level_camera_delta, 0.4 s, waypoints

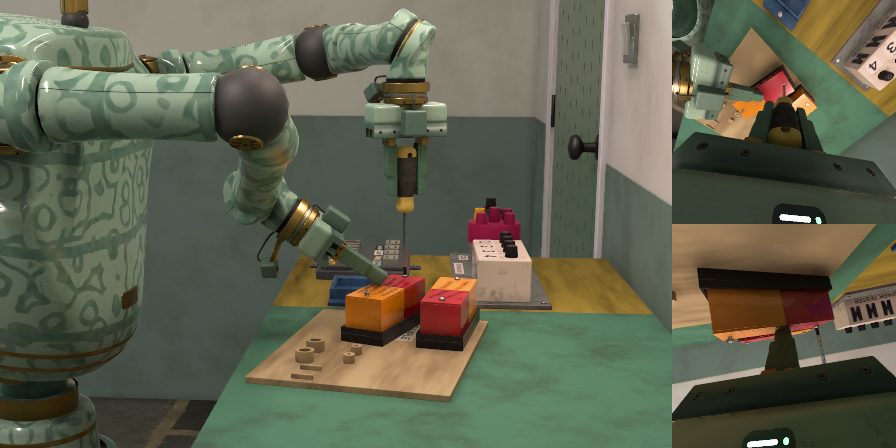R 59 326 1423, 83 56 1, -1 0 100, 0. L 101 205 1472, 1 100 0, 96 -1 28, 30. Base. Camera 414, 0 17 98, 100 0 0

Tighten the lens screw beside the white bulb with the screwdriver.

R500509499500500503500 L501505500501595501490 B500500500
